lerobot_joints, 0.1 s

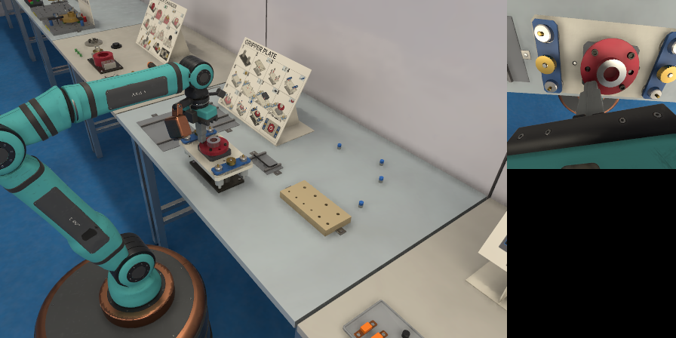R joints -18 -27 120 0 87 167, 369 97 986, 0 0 -100, 51 -86 0, 0. Base. Camera 110 -1021 1700, 29 75 -59, 93 -37 -1
{"j1.pos": -17.6, "j2.pos": -26.9, "j3.pos": 119.6, "j4.pos": -0.1, "j5.pos": 87.1, "j6.pos": 167.1, "grip.pos": 0, "forward.pos": 0.0, "left.pos": 0.0, "turn_left.pos": 0.0}

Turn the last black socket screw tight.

{"j1.pos": -17.6, "j2.pos": -26.9, "j3.pos": 119.3, "j4.pos": -0.1, "j5.pos": 87.4, "j6.pos": 155.6, "grip.pos": 0, "forward.pos": -0.1, "left.pos": 0.1, "turn_left.pos": 0.0}
